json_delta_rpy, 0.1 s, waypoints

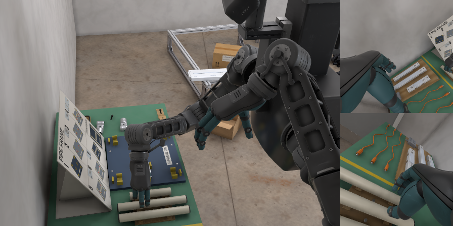R 452 -18 836, 1 -1 -100, 10 99 -1, 35, tips 15 22 124, 24 72 125, 6 72 125, -10 40 65. L 293 246 1296, 0 0 -100, -100 0 0, 96, tips 15 12 123, 21 -106 124, 4 -106 125, -13 -107 122. Base. Camera 544 908 1848, -15 -80 -58, -99 17 2

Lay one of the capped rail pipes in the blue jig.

{"right": {"position": {"x": 3.5, "y": 23.8, "z": -18.7}, "rotation": {"roll": 0.0, "pitch": 0.0, "yaw": 6.4}, "grip": 0.32, "thumb": {"thumb_x": 0.1, "thumb_y": 1.6, "thumb_z": 0.5}, "index": {"index_x": -0.5, "index_y": 0.1, "index_z": 0.3}, "middle": {"middle_x": 0.0, "middle_y": -0.4, "middle_z": -0.2}, "ring": {"ring_x": 0.3, "ring_y": 0.5, "ring_z": 0.2}}, "left": {"position": {"x": -0.1, "y": 0.2, "z": 0.1}, "rotation": {"roll": 0.1, "pitch": 0.2, "yaw": 0.1}}, "base": {"forward": 0.1, "left": 0.0, "turn_left": 0.0}}
